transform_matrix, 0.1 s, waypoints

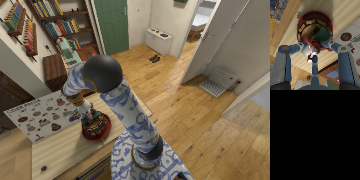R 440 191 240, 1 0 -100, 98 20 0, 51, tips 0 -33 147, 29 17 147, -29 16 147. Base. Camera 5 108 856, 55 -36 -75, -55 -83 0
matrix: -0.201 0.980 0.005 0.440 0.980 0.201 -0.002 0.191 -0.003 0.005 -1.000 0.240; gripper: 0.051; thumb: 0.000 -0.033 0.147; index: 0.029 0.017 0.147; middle: -0.029 0.016 0.147
base: 0.000 0.000 0.000

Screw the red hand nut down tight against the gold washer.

matrix: -0.375 0.927 0.007 0.440 0.927 0.375 0.002 0.191 0.000 0.007 -1.000 0.246; gripper: 0.059; thumb: 0.000 -0.037 0.146; index: 0.032 0.021 0.147; middle: -0.034 0.018 0.146
base: 0.000 -0.001 0.000
